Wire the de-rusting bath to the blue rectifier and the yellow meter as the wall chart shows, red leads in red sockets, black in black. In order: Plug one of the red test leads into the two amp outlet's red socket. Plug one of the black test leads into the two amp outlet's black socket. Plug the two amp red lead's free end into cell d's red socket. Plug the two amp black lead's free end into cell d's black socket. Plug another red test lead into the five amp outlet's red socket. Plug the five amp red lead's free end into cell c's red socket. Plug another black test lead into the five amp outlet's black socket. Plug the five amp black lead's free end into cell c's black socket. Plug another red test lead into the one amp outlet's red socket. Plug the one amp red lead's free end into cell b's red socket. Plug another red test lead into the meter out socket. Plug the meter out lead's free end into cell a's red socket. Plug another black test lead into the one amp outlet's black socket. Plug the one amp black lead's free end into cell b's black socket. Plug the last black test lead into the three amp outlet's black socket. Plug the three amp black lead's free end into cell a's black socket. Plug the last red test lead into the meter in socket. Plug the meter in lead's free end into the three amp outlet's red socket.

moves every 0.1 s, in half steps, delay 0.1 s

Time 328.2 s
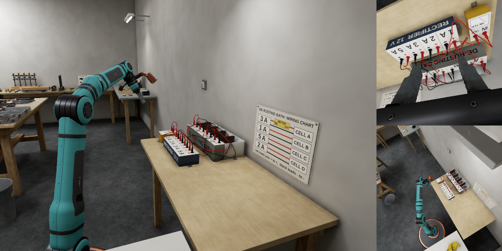C516 R427571616545589510477501597058

R488492503499496504503
hold
R501498496
hold
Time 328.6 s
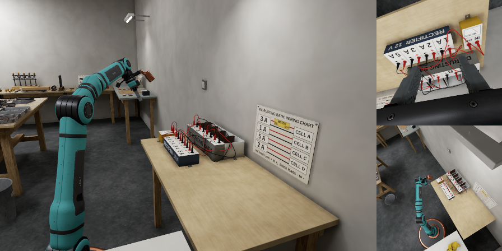C516 R423569618540591511473500596061

hold
hold
hold
hold
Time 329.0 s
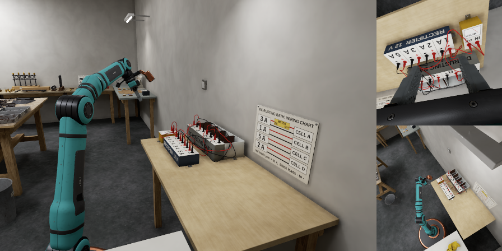C516 R423569618540591511473500596061

hold
hold
hold
hold
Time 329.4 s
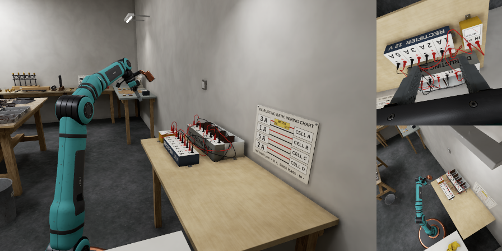C516 R423569618540591511473500596061

done
